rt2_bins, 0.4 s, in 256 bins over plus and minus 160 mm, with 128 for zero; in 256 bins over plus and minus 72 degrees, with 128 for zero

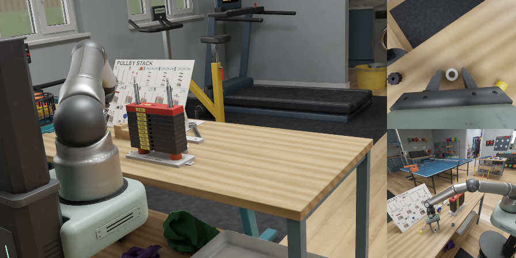R 458 538 811, -40 23 -89, 49 87 0, 48. Base. Camera -554 -801 1294, 74 61 -28, 61 -79 -9

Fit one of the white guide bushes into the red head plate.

0 128 128 128 128 128 128 237 128 128 128
